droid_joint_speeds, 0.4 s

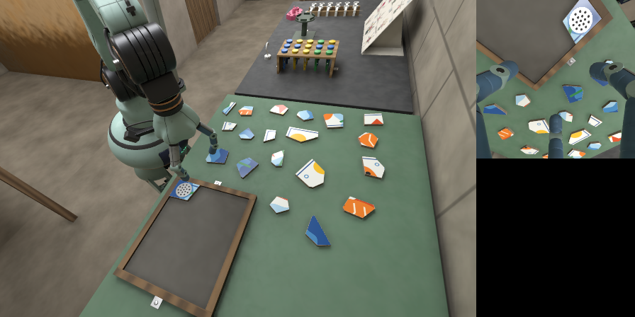R joints 19 0 114 3 56 -138, 355 -119 204, 0 -1 -100, -47 88 0, 89, tips 0 -55 147, 44 26 147, -44 26 147. Torso joints 231. Base. Camera 696 -305 596, -46 46 -76, 80 58 -14

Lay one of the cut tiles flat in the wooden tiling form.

[-0.72, 0.28, 0.01, -0.14, -0.31, 0.11, 0.47, 0.000, 0.018, -0.002, -0.020, -0.011, -0.003, 0.020, -0.011, -0.003, 0.000, 0.000, 0.000, 0.000]
